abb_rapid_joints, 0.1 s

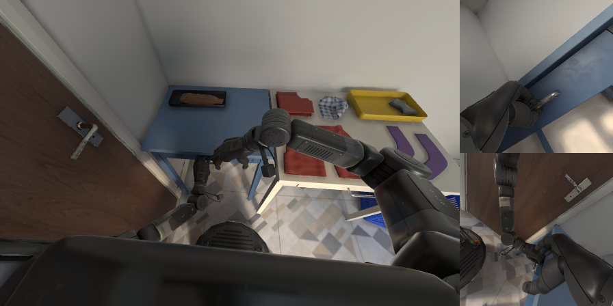R joints 62 30 -72 119 72 -67 -12, 331 24 903, 5 0 -100, -4 100 -1, 75, tips 15 2 125, 21 92 126, 4 92 125, -13 93 122, -28 94 108. L joints 5 17 -44 66 -119 -54 143, 475 155 684, 89 1 -45, -45 1 -89, 0, tips 14 -44 123, 21 -51 125, 4 -49 123, -12 -49 121, -28 -52 110. Torso joints 296. Base. Head 5 55. Camera 82 7 1373, 54 5 -84, 9 -100 0
T_ROB_R: MoveAbsJ [62.1,29.7,-71.6,118.6,71.9,-67.4,-11.7], vmax, fine, tool0;
T_ROB_R: g_MoveTo 75.0;
T_ROB_R: Set_thumb [14.9,1.9,124.6];
T_ROB_R: Set_index [21.0,92.0,125.6];
T_ROB_R: Set_middle [4.1,91.8,125.2];
T_ROB_R: Set_ring [-12.6,92.6,121.9];
T_ROB_R: Set_little [-27.8,93.6,107.6];
T_ROB_L: MoveAbsJ [4.8,17.0,-43.7,66.3,-118.9,-54.4,142.5], vmax, fine, tool0;
T_ROB_L: g_MoveTo 0.0;
T_ROB_L: Set_thumb [14.0,-43.5,123.0];
T_ROB_L: Set_index [21.0,-50.6,125.4];
T_ROB_L: Set_middle [3.7,-48.5,122.8];
T_ROB_L: Set_ring [-12.3,-49.0,120.7];
T_ROB_L: Set_little [-28.4,-52.5,109.7];
Set_torso [295.9];
Set_base [0.0,0.0,0.0];
Set_head [5.0,54.9];

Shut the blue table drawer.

T_ROB_R: g_MoveTo 78.0;
T_ROB_R: Set_thumb [14.9,0.0,124.5];
T_ROB_R: Set_index [20.9,93.2,125.5];
T_ROB_R: Set_middle [4.1,93.2,125.1];
T_ROB_R: Set_ring [-12.5,93.9,121.8];
T_ROB_R: Set_little [-27.6,94.1,107.4];
T_ROB_L: MoveAbsJ [3.7,17.5,-43.4,68.3,-118.5,-54.1,141.4], vmax, fine, tool0;
T_ROB_L: g_MoveTo 16.5;
T_ROB_L: Set_thumb [15.0,-28.5,124.0];
T_ROB_L: Set_index [21.0,-62.6,126.4];
T_ROB_L: Set_middle [3.7,-60.6,124.8];
T_ROB_L: Set_ring [-12.4,-60.0,120.7];
T_ROB_L: Set_little [-28.4,-64.0,109.1];
Set_base [0.1,0.0,0.0];
